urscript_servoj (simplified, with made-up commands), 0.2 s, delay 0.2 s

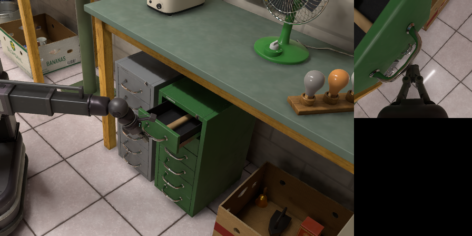R joints -73 121 113 10 -59 -3, 255 789 23, 1 53 -85, 96 -24 -14, 0. Torso joints 204. Camera 1337 594 1005, -75 22 -62, 22 97 7
servoj([-1.2825, 0.121, 0.113, 0.1672, -1.0294, -0.0449])
rq_move(255)
set_torso([0.204])

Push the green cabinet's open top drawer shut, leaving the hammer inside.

servoj([-1.3647, 0.150, 0.142, 0.1243, -1.0008, 0.0484])
